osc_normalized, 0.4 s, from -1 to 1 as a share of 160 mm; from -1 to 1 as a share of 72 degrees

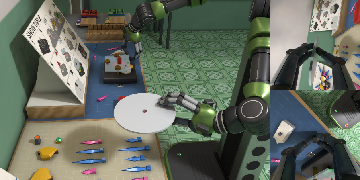R 423 -258 24, 0 0 -100, -76 65 0, 11, tips 0 -15 144, 12 12 146, -12 13 146. L 384 335 177, 88 -45 17, 15 -8 -98, 0, tips 0 9 144, 12 -7 146, -12 -6 146. Base. Camera 528 928 625, -9 -83 -56, -100 9 2

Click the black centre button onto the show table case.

[0.010, 0.021, 0.480, 0.000, 0.000, 0.000, 1.00, 0.000, 0.000, 0.000, 0.000, 0.000, 0.000, 0.000, 0.000, 0.000, 0.036, -0.209, -0.022, 0.003, 0.000, -0.046, 1.00, 0.000, 0.000, 0.000, 0.000, 0.000, 0.000, 0.000, 0.000, 0.000, 0.000, 0.000, 0.000]
